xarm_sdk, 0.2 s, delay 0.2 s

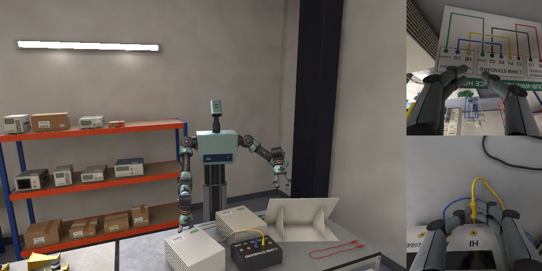R 576 -263 55, -1 -1 -100, -50 87 0, 5, tips 0 -12 144, 12 10 145, -12 10 145. L 493 374 291, 44 4 -90, 0 100 5, 24, tips 0 21 145, 12 -20 147, -12 -20 147. Base. Camera 1921 -250 939, -98 8 -19, 8 100 -2
right.set_servo_cartesian([576.2, -263.4, 54.8, 179.9, -0.9, -150.2])
right.set_gripper_position(37)
right.move_thumb(0.0, -12.4, 144.4)
right.move_index(11.5, 10.3, 145.4)
right.move_middle(-11.5, 10.0, 145.4)
left.set_servo_cartesian([492.9, 374.0, 290.6, 177.0, 25.8, 178.6])
left.set_gripper_position(160)
left.move_thumb(0.0, 21.0, 145.2)
left.move_index(11.5, -19.6, 147.0)
left.move_middle(-11.5, -20.0, 146.7)
base.move(0.0, 0.0, 0.0)

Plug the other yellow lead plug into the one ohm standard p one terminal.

right.set_servo_cartesian([577.4, -262.7, 53.5, 180.2, -0.6, -150.2])
right.set_gripper_position(0)
right.move_thumb(0.0, 9.0, 133.0)
right.move_index(11.5, -6.8, 137.4)
right.move_middle(-11.5, -8.0, 137.0)
left.set_servo_cartesian([491.2, 374.1, 290.7, 177.1, 25.3, 178.4])
left.move_thumb(0.0, 21.0, 145.3)
left.move_index(11.5, -19.9, 146.5)
left.move_middle(-11.5, -20.7, 146.3)
base.move(-0.1, -0.1, 0.0)
